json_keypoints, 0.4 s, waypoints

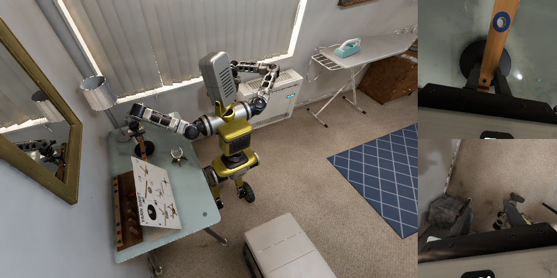R 459 -283 951, 0 0 -100, -79 -62 0, 64. L 403 526 839, 0 1 -100, -8 -100 -1, 27. Base. Camera -714 399 1947, 61 -22 -76, -42 -90 -7
{"right": {"points": [459.2, -283.1, 1071.3, 492.4, -257.1, 951.4, 426.5, -308.8, 951.2]}, "left": {"points": [403.4, 524.5, 959.0, 401.1, 502.0, 838.8, 405.1, 549.3, 839.2]}, "base": [0.0, 0.0, 0.000]}

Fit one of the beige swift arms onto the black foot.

{"right": {"points": [459.2, -283.4, 1071.2, 492.4, -257.3, 951.3, 426.5, -309.0, 951.1]}, "left": {"points": [403.8, 524.4, 944.6, 402.7, 515.6, 824.5, 404.4, 535.6, 824.7]}}
